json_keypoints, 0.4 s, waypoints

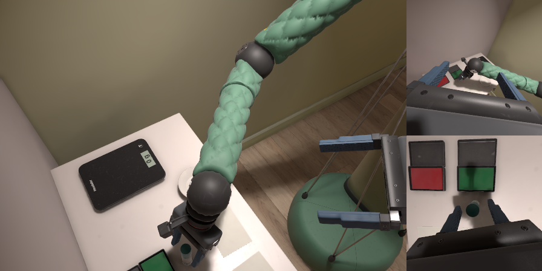R 854 -52 76, 34 8 -94, 24 -97 0, 60. L 672 74 440, 66 -64 -39, -70 -71 0, 110. Camera 951 182 858, -32 -51 -80, -85 52 0
{"right": {"points": [813.3, -61.3, 188.2, 844.5, -12.9, 75.5, 863.5, -90.9, 75.8]}, "left": {"points": [593.0, 151.5, 486.6, 626.2, 27.8, 439.5, 717.3, 120.6, 439.6]}}

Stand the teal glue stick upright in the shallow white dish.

{"right": {"points": [818.5, -60.1, 174.1, 850.0, -11.5, 61.5, 869.1, -89.5, 61.8]}, "left": {"points": [593.0, 151.8, 486.7, 626.3, 28.1, 439.4, 717.3, 120.9, 439.6]}}
